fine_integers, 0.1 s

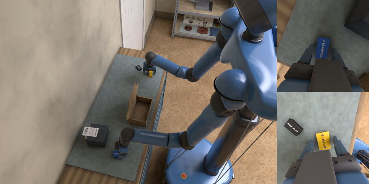R 513 -380 35, 5 -24 -97, -97 -23 1, 67. L 532 310 35, 22 9 -97, 39 -92 0, 62. Base. Camera 280 836 1336, 16 -60 -78, -97 -26 0
51318,-38004,3514,23304,-18452,2809,6702,53192,30973,3493,-30136,-6041,-3608,6233,0,0,0

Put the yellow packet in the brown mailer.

51242,-38064,2952,23300,-18469,2916,4002,53191,31048,2998,-30128,-6042,-3655,3932,-9,-1,0
